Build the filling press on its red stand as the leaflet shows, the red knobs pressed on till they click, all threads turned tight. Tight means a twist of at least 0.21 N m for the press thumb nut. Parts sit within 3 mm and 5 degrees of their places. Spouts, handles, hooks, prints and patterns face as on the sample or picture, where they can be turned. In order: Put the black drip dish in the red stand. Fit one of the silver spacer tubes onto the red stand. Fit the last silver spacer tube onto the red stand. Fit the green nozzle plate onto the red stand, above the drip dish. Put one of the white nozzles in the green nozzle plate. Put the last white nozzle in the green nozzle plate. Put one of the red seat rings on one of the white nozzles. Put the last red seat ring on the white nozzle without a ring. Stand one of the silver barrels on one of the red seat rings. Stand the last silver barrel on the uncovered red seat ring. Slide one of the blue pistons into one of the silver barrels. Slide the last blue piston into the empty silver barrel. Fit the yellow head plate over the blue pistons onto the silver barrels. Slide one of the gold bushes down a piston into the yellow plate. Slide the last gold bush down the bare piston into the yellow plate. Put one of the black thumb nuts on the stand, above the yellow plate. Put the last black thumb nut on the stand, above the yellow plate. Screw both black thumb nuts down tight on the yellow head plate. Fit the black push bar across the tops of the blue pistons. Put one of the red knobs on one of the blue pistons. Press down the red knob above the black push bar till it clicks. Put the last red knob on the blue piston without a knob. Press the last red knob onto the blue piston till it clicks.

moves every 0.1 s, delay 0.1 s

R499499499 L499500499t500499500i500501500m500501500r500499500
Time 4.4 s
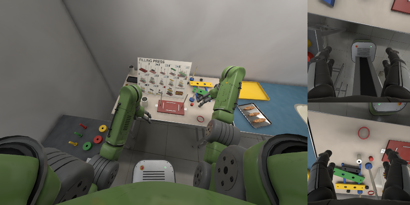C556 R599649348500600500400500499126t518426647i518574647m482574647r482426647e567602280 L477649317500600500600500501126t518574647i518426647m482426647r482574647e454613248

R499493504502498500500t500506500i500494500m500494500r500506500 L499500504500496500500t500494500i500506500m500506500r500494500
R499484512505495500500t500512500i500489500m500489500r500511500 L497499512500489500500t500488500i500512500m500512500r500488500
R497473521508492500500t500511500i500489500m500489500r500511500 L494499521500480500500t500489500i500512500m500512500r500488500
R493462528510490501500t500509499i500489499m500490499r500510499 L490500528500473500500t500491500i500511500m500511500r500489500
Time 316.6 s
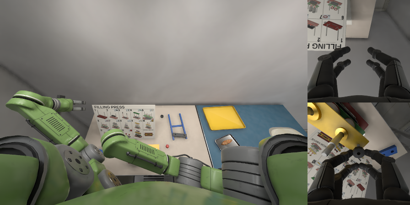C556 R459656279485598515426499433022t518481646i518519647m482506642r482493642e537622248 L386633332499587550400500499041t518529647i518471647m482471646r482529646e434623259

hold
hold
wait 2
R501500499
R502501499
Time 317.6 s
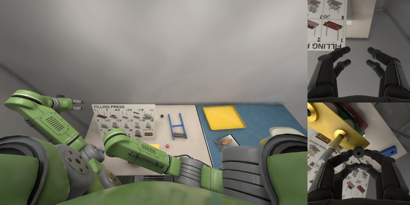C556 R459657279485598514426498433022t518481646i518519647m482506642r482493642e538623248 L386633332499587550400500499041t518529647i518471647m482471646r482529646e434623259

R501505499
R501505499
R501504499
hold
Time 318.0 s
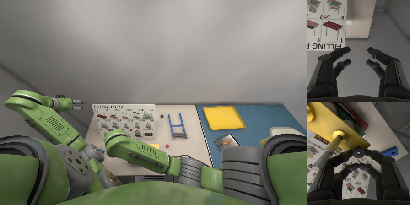C556 R459660279485598514426498433022t518481646i518520647m482506642r482493642e538624248 L386633332499587550400500499041t518529647i518471647m482471646r482529646e434623259

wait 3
R502500498
hold
hold
R503500498t500508497i500487495m500497499r500503499
Rt500502499i500496499m500499500r500501500
Rt500499500i500501500m500501500r500499500
Rt500499500i500501500m500501500r500498500
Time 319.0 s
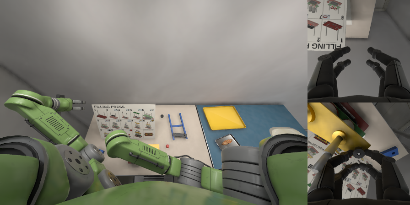C556 R460660279485598514426498433024t518480646i518521647m482507643r482493643e539624247 L386633332499587550400500499041t518529647i518471647m482471646r482529646e434623259

Rt500498500i500502500m500502500r500498500
R501499499t500497500i500502500m500503500r500497500
Rt500494500i500506499m500510501r500490501
Ri500505500m500514503r500486503
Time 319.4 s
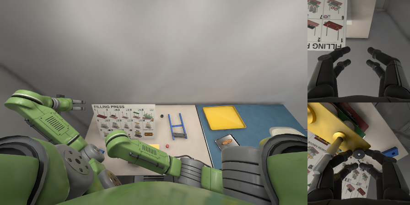C556 R460660279485598514426498433031t518477646i518524647m482511643r482489643e538624248 L386633332499587550400500499041t518529647i518471647m482471646r482529646e434623259

Rt500497500i500503500m500513503r500487503
Rm500510503r500491503
Rr500495501
Rr500497501
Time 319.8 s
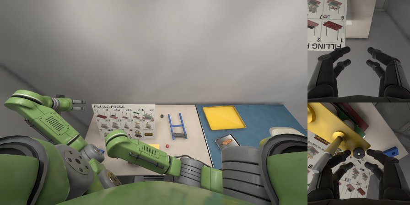C556 R460660279485598514426498433037t518474646i518527647m482525646r482476646e538624248 L386633332499587550400500499041t518529647i518471647m482471646r482529646e434623259

Rm500502500
hold
Ri500499500m500501500r500499500
R501497499
R501486500500501499500
R502476504500503499500t500498500i500502500m500503500r500497500
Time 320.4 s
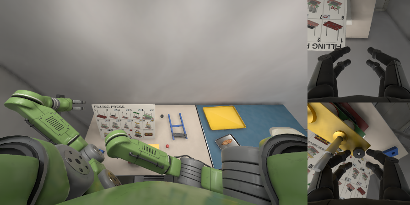C556 R460657279485598514426499433036t518474646i518526647m482526646r482474647e538623248 L386633332499587550400500499041t518529647i518471647m482471646r482529646e434623259

R505471521500509499500
R509471539499515499500m500502500r500498500
R512472550498517499500
R514473554498518499500
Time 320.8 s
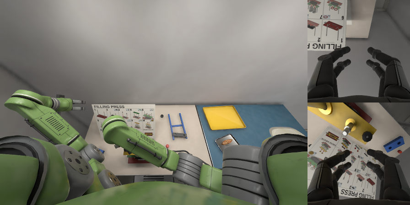C556 R463645294490598515415499448040t518472646i518528647m482528646r482472647e532615253 L386633332499587550400500499041t518529647i518471647m482471646r482529646e434623259

R517475556499518499500
R519477556499518499500
R522480556499520500500e489483529
R524484556499521500500e491486532
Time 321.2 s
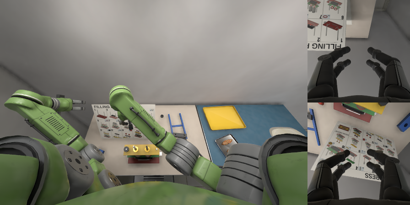C556 R471636319495599514403499474040t518472646i518528647m482528646r482472647e527605264 L386633332499587550400500499041t518529647i518471647m482471646r482529646e434623259

R527488556499523499500
R530492555498525500500
R534499553498527500500
R537505550498529500500
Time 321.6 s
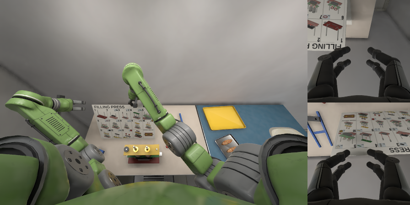C556 R484633343500599510401499511040t518472646i518528647m482528646r482472647e526599278 L386633332499587550400500499041t518529647i518471647m482471646r482529646e434623259

R541514544499531501500
R543523536499533501500
R543533525498533501500
R541541515499533502500e516521507 Le499499501
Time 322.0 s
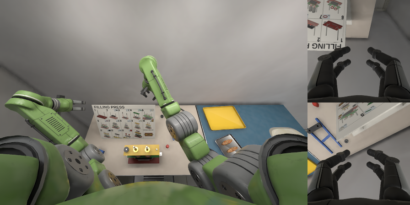C556 R501642359503600505417499556040t518472646i518528647m482528646r482472647e531599288 L386633331499587550400500499041t518529647i518471647m482471646r482529646e434623258

R539549505499531501500e517528498 Le499498501
R536553498499529501500
R531555492500526501500
R526557487500522502500
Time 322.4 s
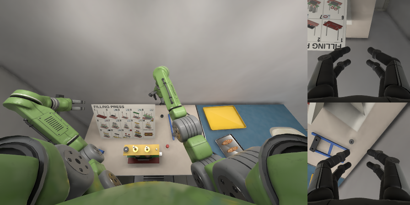C556 R516664360502600502449500586040t518472646i518528647m482528646r482472647e538610285 L386632331499587550400500499041t518529647i518471647m482471646r482529646e434622258

R521558485500519502500
R517556486500516501500
R512551488500511500500
R507543492500507500500
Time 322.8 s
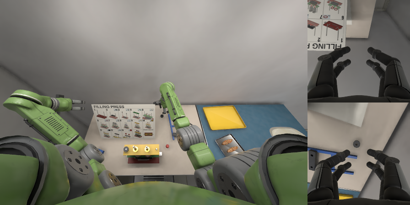C556 R524688354501600500471500596040t518472646i518528647m482528646r482472647e542620280 L386632332499587550400500499041t518529647i518471647m482471646r482529646e434622259

R504533495500504500500
R503522497501502500500
R501511498501501501500
hold
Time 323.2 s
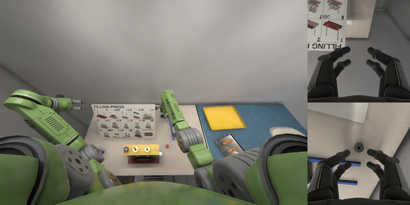C556 R525699353500600500475500597040t518472646i518528647m482528646r482472647e543623279 L386632332499587550400500499041t518529647i518471647m482471646r482529646e434622258

hold
R501499499
R501500499500501500500
R500505499500505500500
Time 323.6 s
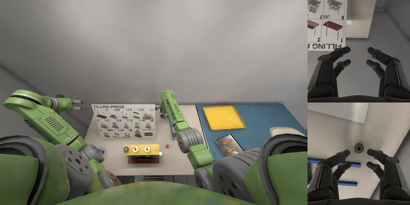C556 R525699353500600500476500597040t518472646i518528647m482528646r482472647e543623279 L386632332499587550400500499041t518529647i518471647m482471646r482529646e434622259

R499511499500507500500
R500515499500505500500
R501515499
R501509499
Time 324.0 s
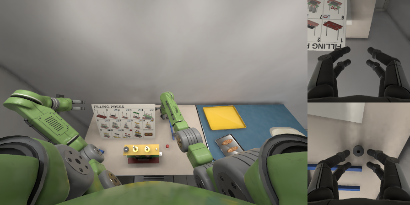C556 R524705353501600500483500599040t518472646i518528647m482528646r482472647e542625280 L386632332499587550400500499041t518529647i518471647m482471646r482529646e434622258

hold
hold
hold
Rt500503500i500496500m500497500r500503500
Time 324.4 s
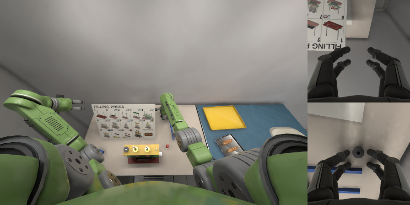C556 R524706353500600500483500599040t518472646i518528647m482528646r482472647e542625280 L386632332499587550400500499041t518529647i518471647m482471646r482529646e434622258

Rt500509500i500491500m500491500r500509500
Rt500512500i500488500m500488500r500512500
Rt500503499i500495499m500495499r500505499
Rt500505498i500490496m500491497r500509497
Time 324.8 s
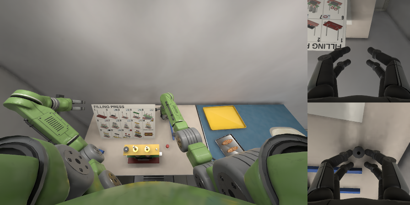C556 R524706353500600500483500599026t518479647i518522648m482519646r482481647e542625280 L386632332499587550400500499041t518529647i518471647m482471646r482529646e434622258

Rt500510496i500483494m500488495r500513495
Ri500484494m500488495r500513495
Rt500513496i500484495m500490497r500510497
hold
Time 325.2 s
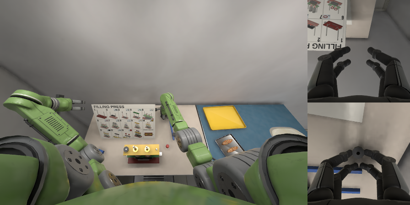C556 R524706353500600500483500599024t518479646i518520646m482508641r482493642e542625280 L386632332499587550400500499041t518529647i518471647m482471646r482529646e434622258

Ri500484495m500497500
Ri500483494
R501497499
R501487500500499500500
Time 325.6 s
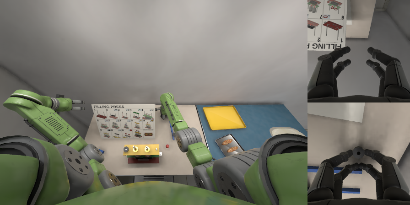C556 R524706353500600500483500599024t518480646i518520646m482507642r482493642e542625280 L386632332499587550400500499041t518529647i518471647m482471646r482529646e434622258

R502476501500495500500
R505469507500486500500
R508467510500477500500
R507468507500472500500
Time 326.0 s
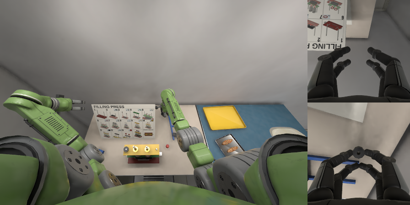C556 R526693356500600501464500593024t518480646i518520646m482507642r482493642e543621281 L386632332499587550400500499041t518529647i518471647m482471646r482529646e434622259

R504472500499471500500
R500472496499471500500
R496470494500473500500e499497497 Le500499501
R492470494500476500500
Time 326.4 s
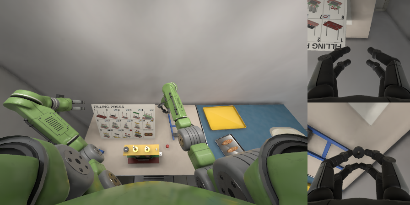C556 R526681355500600500428500569024t518480646i518520646m482507642r482493642e543619279 L386632331499587550400500499041t518529647i518471647m482471646r482529646e434621258

R491472496499480500500
R492477498499485500500
R494484500500490500500
R497492500500495500500
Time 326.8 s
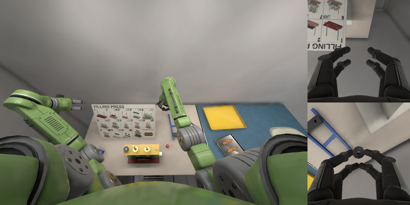C556 R522671355500600500413500550024t518480646i518520646m482507642r482493642e542616280 L386632332499587550400500499041t518529647i518471647m482471646r482529646e434621258

hold
R501499499
hold
hold
B494498500
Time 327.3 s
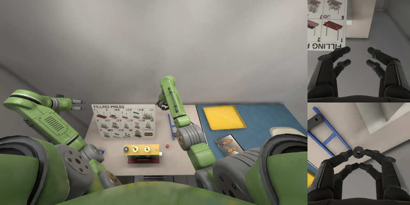C556 R522670355500600500413500549024t518480646i518520646m482507642r482493642e541616280 L386632332499587550400500499041t518529647i518471647m482471646r482529646e434621258

B483496500
B471493500
B461491500
B452488500
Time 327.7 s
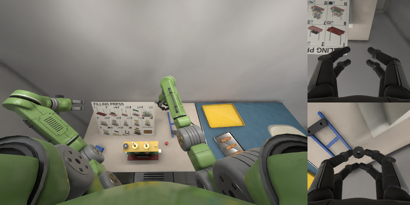C557 R522671353500600500413501549024t518480646i518520646m482507642r482493642e542615276 L386632330499587549400500499041t518529647i518471647m482471646r482529646e435621255

B445487500
B440486501
B437485501
B436485500
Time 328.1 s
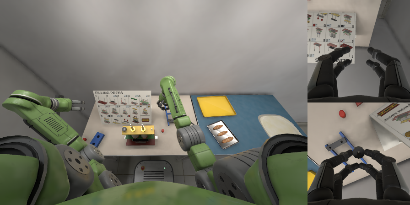C556 R522670355500600500413500549024t518480646i518520646m482507642r482493642e541616280 L386632331499587550400500499041t518529647i518471647m482471646r482529646e434621258

B438485500
B441486500
B446487501
B453489500
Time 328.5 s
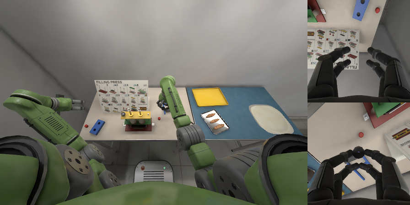C556 R522670355500600500413500549024t518480646i518520646m482507642r482493642e541616282 L386632332499587550400500499041t518529647i518471647m482471646r482529646e434621260

B462491500
B472493500
B483496501
hold
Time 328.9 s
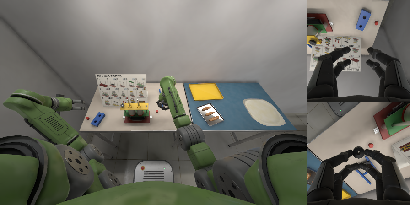C556 R522670356500600501413500549024t518480646i518520646m482507642r482493642e541616283 L386632333499587550400500499041t518529647i518471647m482471646r482529646e433621261

hold
hold
hold
hold
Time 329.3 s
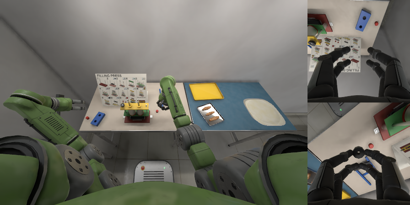C556 R522671354500600500413500549024t518480646i518520646m482507642r482493642e542616279 L386633331499587549400500499041t518529647i518471647m482471646r482529646e434621257

hold
hold
hold
hold
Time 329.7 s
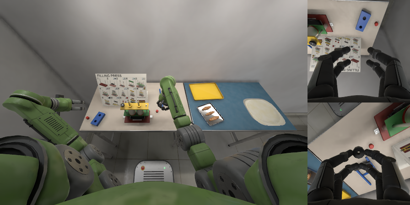C556 R522670355500600500413500549024t518480646i518520646m482507642r482493642e541616281 L386632332499587550400500499041t518529647i518471647m482471646r482529646e434621259

R499499500
R489491498
R477481497
R463471500
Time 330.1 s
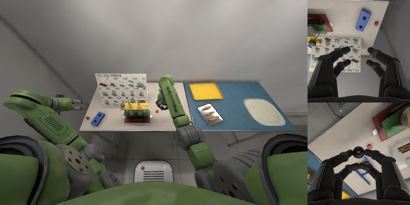C556 R517667354500600500413500549024t518480646i518520646m482507642r482493642e539613280 L386632331499587549400500499041t518529647i518471647m482471646r482529646e434621258

R454468504
R452472506
R455480505
R465490501
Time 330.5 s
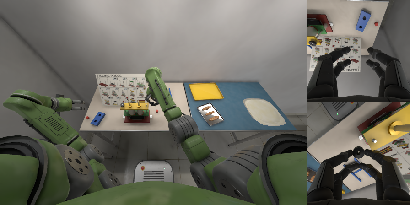C556 R497655357501600500413501549024t518480646i518520646m482507642r482493642e530604288 L386632332499587550400500499041t518529647i518471647m482471646r482529646e434621258

R476496498
R489499497
hold
hold
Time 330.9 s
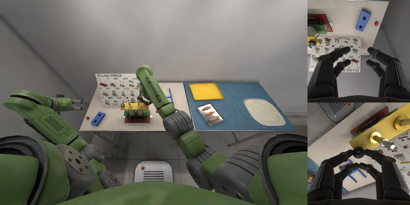C556 R490654356501600500413500549024t518480646i518520646m482507642r482493642e527602289 L386632331499587550400500499041t518529647i518471647m482471646r482529646e435621258

R501499499
R501500499
R501502497
R502504495
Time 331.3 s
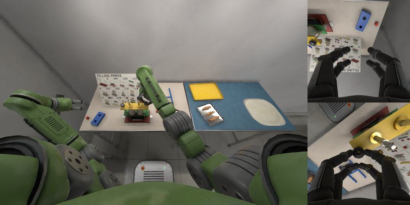C556 R490655356500600500413500549024t518480646i518520646m482507642r482493642e527603288 L386632332499587550400500499041t518529647i518471647m482471646r482529646e434621258

hold
hold
hold
hold
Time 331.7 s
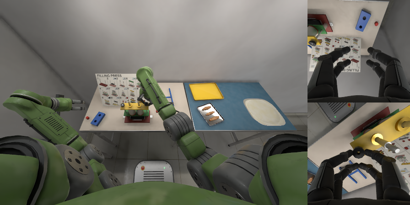C556 R490656355500600500413500549024t518480646i518520646m482507642r482493642e527603288 L386632332499587550400500499041t518529647i518471647m482471646r482529646e434621258

R501500499
R501501499
R501502499
R501503499
R501504499
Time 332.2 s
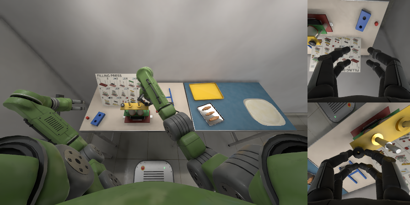C556 R490657355500600500413500549024t518480646i518520646m482507642r482493642e527604288 L386632332499587550400500499041t518529647i518471647m482471646r482529646e434621258

R502505499
R501499499
hold
hold
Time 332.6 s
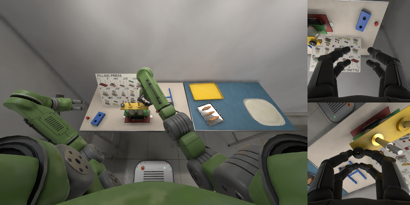C556 R490657356500600500413500549024t518480646i518520646m482507642r482493642e527604289 L386632332499587550400500499041t518529647i518471647m482471646r482529646e434621259

hold
hold
hold
R502498498
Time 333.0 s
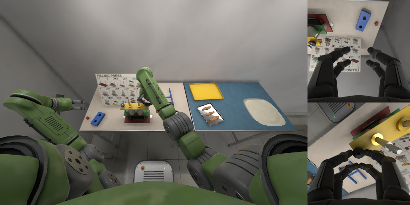C556 R490657355500600500413500549024t518480646i518520646m482507642r482493642e527604288 L386632331499587550400500499041t518529647i518471647m482471646r482529646e434621258

R502497498t500510497i500486496m500501500r500500499
R502497499t500507498i500491498m500505502r500495502
Rt500506498i500493498m500507502r500494502
Ri500492498
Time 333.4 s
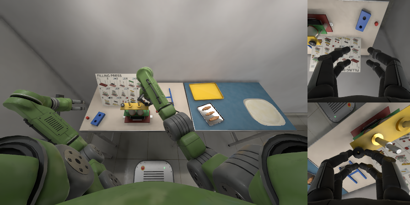C556 R490656355500600500413500549025t518480646i518521647m482509643r482491643e527603288 L386632332499587550400500499041t518529647i518471647m482471646r482529646e434621258

Rm500503501
hold
R500500499
R500501499500500501500
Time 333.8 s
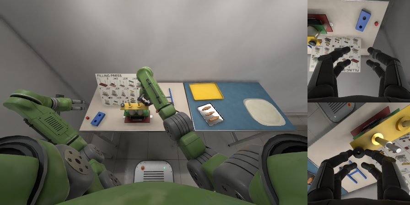C556 R490656355500600500413500549025t518480646i518521647m482514644r482488644e527603288 L386632332499587550400500499041t518529647i518471647m482471646r482529646e434621258

R501502499
R502504499
R502505498
R501505498
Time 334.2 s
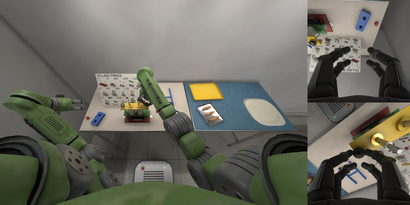C556 R490658355499600500413500549025t518480646i518521647m482514644r482488644e527604288 L386632332499587550400500499041t518529647i518471647m482471646r482529646e434621258

R501505499
R501505499
R501503498
Ri500489497m500499500
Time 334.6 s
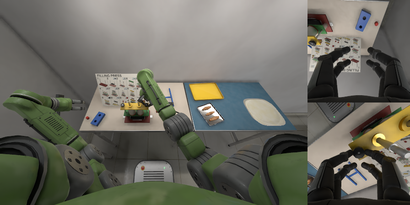C556 R490660356499600500413500549025t518480646i518522647m482514644r482488644e527605288 L386632331499587550400500499041t518529647i518471647m482471646r482529646e434621258

hold
Rt500507498i500488496m500497499r500502499
Rt500506498i500489497
Rt500502500i500495499m500499500r500501500
Rt500499500i500501500m500502501r500499501
Rt500499500i500501500m500503501r500497501
Rt500498500i500502500m500504501r500497501
Rt500497500i500502500m500504500r500496500
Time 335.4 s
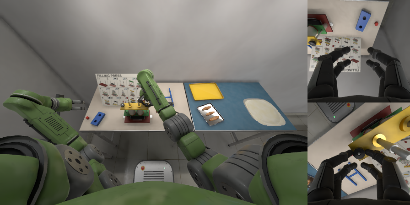C556 R490660355499600500413500549028t518479646i518523647m482514645r482487644e527605288 L386632331499587550400500499041t518529647i518471647m482471646r482529646e434621258

Rt500495500i500504500m500506500r500494500
Rt500497500m500509501r500491501
Rt500498500i500502500m500509502r500491502
Ri500500499r500493502
